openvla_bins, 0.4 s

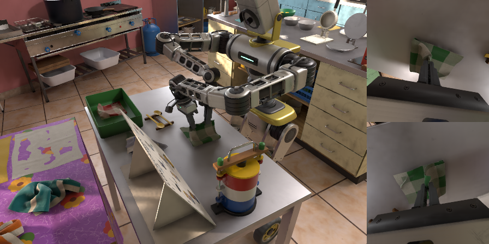R 109 -5 1242, -6 94 33, 44 32 -84, 7. L 41 15 1215, 30 83 48, -44 -33 84, 2. Base. Camera 757, -4 -83 -56

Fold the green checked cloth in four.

120 133 150 119 131 123 12 120 133 150 118 131 124 2 128 128 128
